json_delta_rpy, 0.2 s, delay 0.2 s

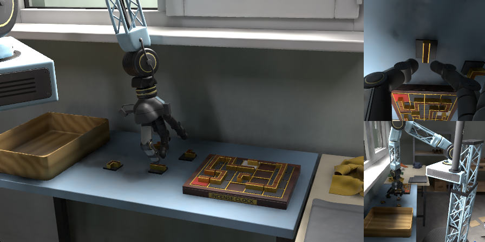R 541 204 58, 8 -16 -98, 81 58 -3, 20, tips 0 -23 176, 30 122 160, 0 21 177, -30 124 157. Camera -61 -992 624, 47 82 -33, 86 -51 -3

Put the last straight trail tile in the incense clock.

{"arm": {"grip": 0.14}}
